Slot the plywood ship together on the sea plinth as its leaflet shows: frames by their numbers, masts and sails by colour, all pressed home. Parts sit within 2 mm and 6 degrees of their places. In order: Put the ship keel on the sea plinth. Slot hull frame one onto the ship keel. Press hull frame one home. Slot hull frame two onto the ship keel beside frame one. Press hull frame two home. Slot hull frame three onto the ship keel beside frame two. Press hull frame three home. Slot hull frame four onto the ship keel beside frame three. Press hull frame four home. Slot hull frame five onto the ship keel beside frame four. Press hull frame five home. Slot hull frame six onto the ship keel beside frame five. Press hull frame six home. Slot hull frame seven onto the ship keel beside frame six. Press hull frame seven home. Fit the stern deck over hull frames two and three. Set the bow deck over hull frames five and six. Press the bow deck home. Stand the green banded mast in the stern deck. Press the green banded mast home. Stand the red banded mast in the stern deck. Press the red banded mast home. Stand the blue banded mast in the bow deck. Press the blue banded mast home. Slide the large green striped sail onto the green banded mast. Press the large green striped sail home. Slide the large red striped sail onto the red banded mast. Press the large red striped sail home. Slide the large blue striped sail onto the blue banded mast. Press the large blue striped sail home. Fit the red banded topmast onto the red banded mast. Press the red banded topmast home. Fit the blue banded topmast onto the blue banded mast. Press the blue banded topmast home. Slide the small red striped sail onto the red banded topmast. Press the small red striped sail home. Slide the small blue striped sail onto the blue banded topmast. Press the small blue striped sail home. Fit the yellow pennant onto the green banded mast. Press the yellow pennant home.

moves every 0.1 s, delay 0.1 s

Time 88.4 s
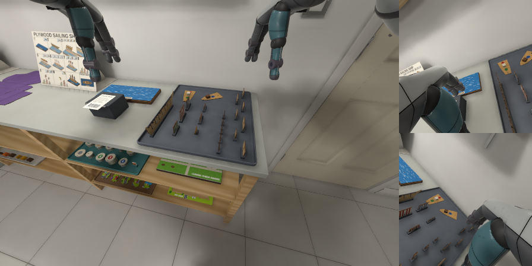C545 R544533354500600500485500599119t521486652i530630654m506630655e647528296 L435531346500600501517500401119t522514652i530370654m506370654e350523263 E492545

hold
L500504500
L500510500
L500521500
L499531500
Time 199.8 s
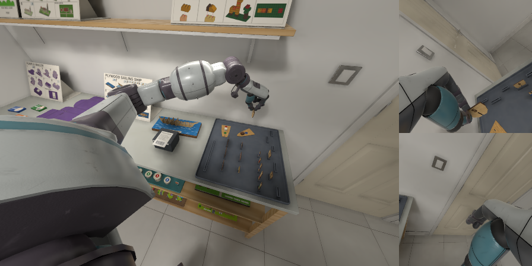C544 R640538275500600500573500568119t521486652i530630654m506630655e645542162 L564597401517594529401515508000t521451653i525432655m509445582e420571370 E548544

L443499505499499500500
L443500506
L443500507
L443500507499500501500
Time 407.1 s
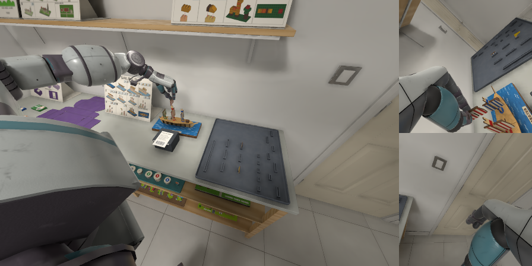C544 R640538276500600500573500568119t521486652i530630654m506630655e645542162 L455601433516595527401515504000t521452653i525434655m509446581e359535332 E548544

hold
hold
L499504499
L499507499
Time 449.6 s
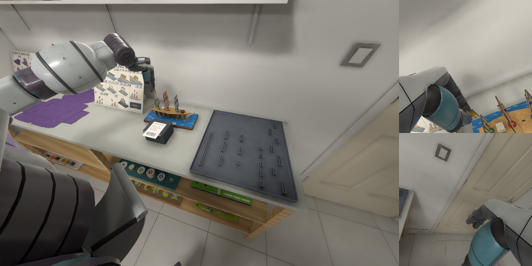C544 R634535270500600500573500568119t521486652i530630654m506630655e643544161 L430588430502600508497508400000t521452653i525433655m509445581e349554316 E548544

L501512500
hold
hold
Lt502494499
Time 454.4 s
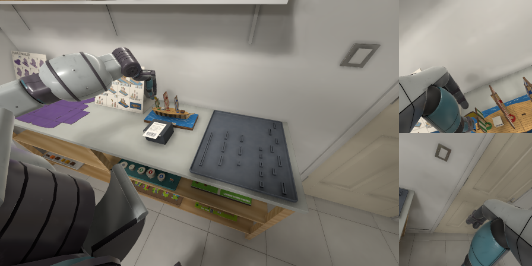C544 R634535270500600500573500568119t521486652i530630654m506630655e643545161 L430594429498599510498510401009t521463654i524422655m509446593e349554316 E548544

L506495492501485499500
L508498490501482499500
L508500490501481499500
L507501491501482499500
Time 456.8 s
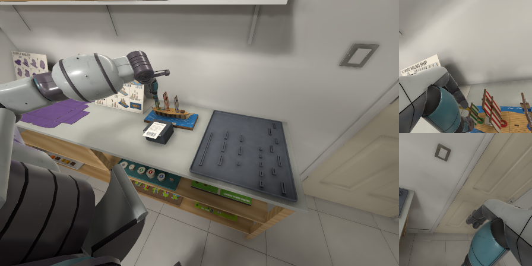C544 R634535270500600501573500568119t521486652i530630654m506630655e643545162 L435595423497599513534513407009t521463654i523421655m509446593e352552323 E548544

L498503501t500503500i499496501
L498495501t500507500i498491501
L499485501t500510500i498487500
L500473500t500511499i498489499e501501502
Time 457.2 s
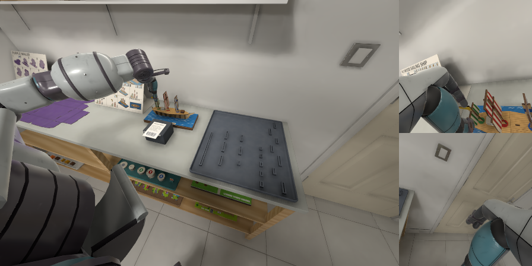C544 R634535270500600500573500568119t521486652i530630654m506630655e643544161 L434592423497599512534512407020t521469654i522412655m509446593e352551322 E548544

L501462498t500511500i499491499e504502505
L502455495t500507500i500496500e504500506
L503457490500500500500e502499504
L504465485e503500504
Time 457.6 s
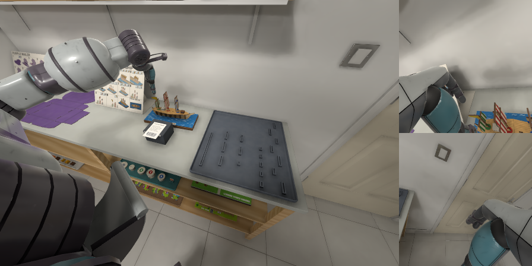C544 R634535270500600500573500568119t521486652i530630654m506630655e643545161 L435576421498599512534512407034t521479653i521404655m509446593e353552324 E548544

L504473485
L503483488
L501492493
hold
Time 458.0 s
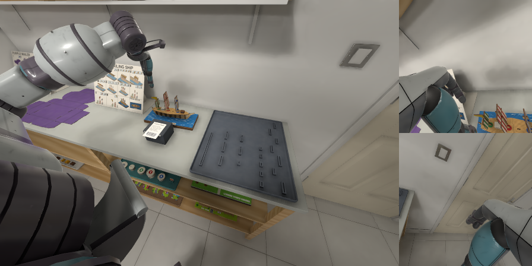C544 R634535270500600500573500568119t521486652i530630654m506630655e643545161 L436568416498599512534512407034t521479653i522404655m509446593e354552325 E548544

hold
hold
hold
hold
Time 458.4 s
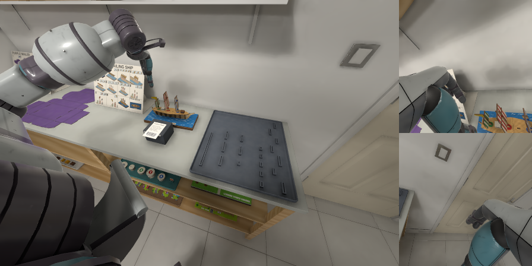C544 R634535270500600500573500568119t521486652i530630654m506630655e643545161 L436568416498599511534512407034t521479653i522404655m509446593e354552325 E548544

hold
hold
hold
hold
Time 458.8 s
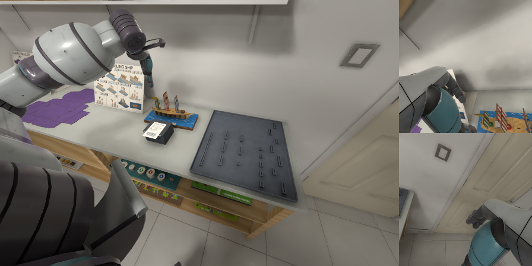C544 R634535270500600500573500568119t521486652i530630654m506630655e643545161 L436568416498599511534511407034t521479653i522404655m509446593e354552325 E548544

hold
hold
hold
hold
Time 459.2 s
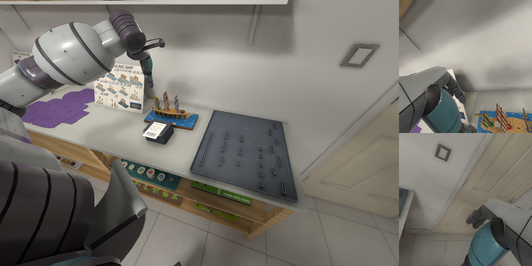C544 R634535270500600500573500568119t521486652i530630654m506630655e643545161 L436568416498599511534511407034t521479653i522404655m509446593e354552325 E548544

done
